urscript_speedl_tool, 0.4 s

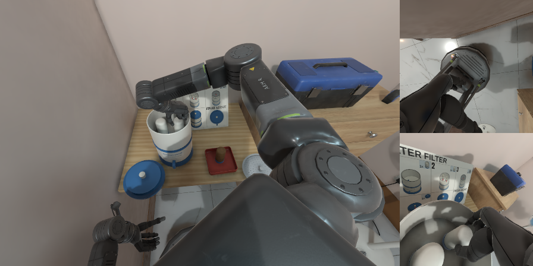R -96 485 482, 1 100 0, 78 -1 62, 29, tips 19 17 124, 17 76 126, 6 45 63, -10 43 56, -22 42 51. L -173 753 102, 80 50 32, 34 -83 44, 96, tips 15 12 123, 21 -106 124, 4 -106 125, -13 -107 122, -28 -104 102. Base. Head -39 50. Camera 734, 0 76 64, 100 0 0

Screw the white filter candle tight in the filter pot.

speedl(in_tool([0.000, 0.001, 0.000, 0.01, 0.01, -1.40]), a=5) # right
rq_move(164) # right
set_thumb([0.000, -0.009, 0.000]) # right
set_index([-0.001, 0.012, 0.000]) # right
set_middle([0.000, 0.000, 0.000]) # right
set_ring([0.000, 0.000, 0.000]) # right
set_little([0.000, 0.000, 0.000]) # right
speedl(in_tool([-0.001, 0.000, 0.000, 0.00, 0.00, 0.00]), a=5) # left
rq_move(0) # left
set_thumb([0.000, 0.000, 0.000]) # left
set_index([0.000, 0.000, 0.000]) # left
set_middle([0.000, 0.000, 0.000]) # left
set_ring([0.000, 0.000, 0.000]) # left
set_little([0.000, 0.000, 0.000]) # left
set_base([0.000, 0.000, 0.000])
set_head([0.00, 0.00])
